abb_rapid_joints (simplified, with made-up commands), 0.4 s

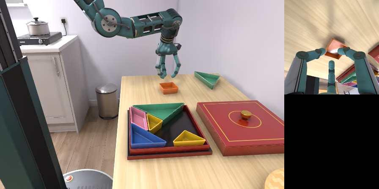R joints -20 27 70 28 -90 104, 501 174 932, 3 -20 -98, 13 -97 20, 39, tips 0 -28 153, 24 14 153, -24 14 152. Torso joints 829. Base. Camera 326 -612 1239, 7 89 -46, 100 -8 -1
MoveAbsJ [-19.5,27.0,70.0,28.0,-90.5,103.6], v10, fine, tool0;
g_MoveTo 39.2;
Set_thumb [0.0,-28.1,152.7];
Set_index [24.2,14.0,152.8];
Set_middle [-23.9,13.8,152.3];
Set_torso [828.9];
Set_base [0.0,0.0,0.0];

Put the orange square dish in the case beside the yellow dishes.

MoveAbsJ [-19.4,27.2,64.7,28.0,-86.0,101.1], v60, fine, tool0;
g_MoveTo 25.7;
Set_thumb [0.0,-19.4,152.7];
Set_index [17.3,9.9,152.8];
Set_middle [-18.5,11.0,152.3];
Set_base [0.1,0.0,0.0];
